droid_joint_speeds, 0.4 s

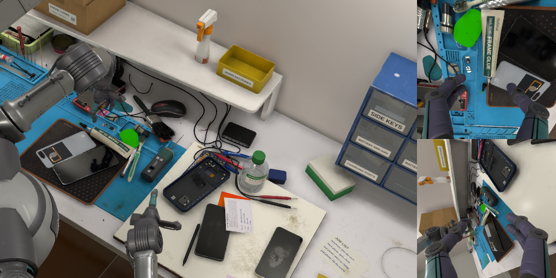R joints 62 27 98 107 45 31 19, 355 77 146, 36 81 -46, -14 -45 -88, 48, tips 0 -30 96, 8 29 97, -8 29 97. L joints 115 17 -43 82 46 -47 -30, 306 429 103, 0 0 -100, -76 -65 0, 50, tips 0 31 96, 8 -30 97, -8 -30 97. Torso joints 312. Camera 66 -696 1295, 31 60 -74, 94 -31 13

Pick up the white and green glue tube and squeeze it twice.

[0.00, 0.00, 0.00, 0.00, 0.00, 0.00, 0.00, 0.42, 0.000, 0.000, 0.000, 0.000, 0.000, 0.000, 0.000, 0.000, 0.000, -0.25, 0.12, 0.20, -0.05, 0.11, 0.24, -0.01, 0.63, 0.000, -0.037, -0.003, 0.000, 0.032, -0.002, 0.000, 0.032, -0.002, 0.000]
